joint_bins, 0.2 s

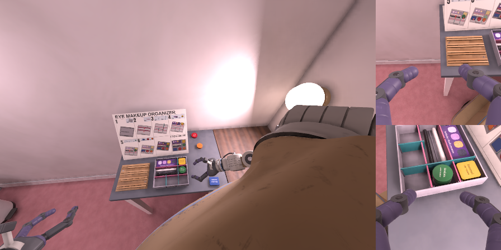R joints -28 48 -28 102 -5 -3 113, 255 -263 75, 59 48 -65, 63 -78 0, 56, tips 0 -37 146, 0 36 147. L joints 9 57 -32 129 -34 -35 158, 389 215 260, 62 -44 -64, -58 -81 0, 52, tips 0 34 146, 0 -34 146. Torso joints 666. Base. Head -41 48. Camera 72 -52 754, 50 -44 -74, -66 -75 0

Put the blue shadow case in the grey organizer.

104 144 134 126 135 154 125 115 128 128 128 128 128 128 128 128 128 128 128 128 128 105 128 128 128 128 128 128 128 128 128 128 128 128
